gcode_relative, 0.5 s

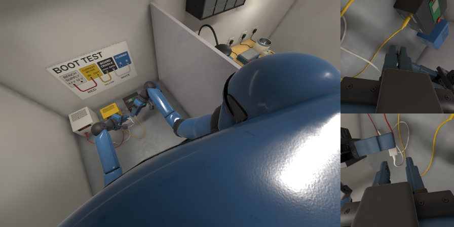R 518 -28 143, -10 72 -68, 35 -62 -71, 32. L 540 30 119, 39 -57 -72, 37 -62 69, 8. Base. Camera 83 -35 839, 38 -26 -89, -56 -83 0

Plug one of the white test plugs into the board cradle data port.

T1 G91 G1 X-0.2 Y3.2 Z-2.7
T2 G91 G1 X0.8 Y-2.2 Z-4.8 A-0.8 B-0.2 C-1.1 S0.0
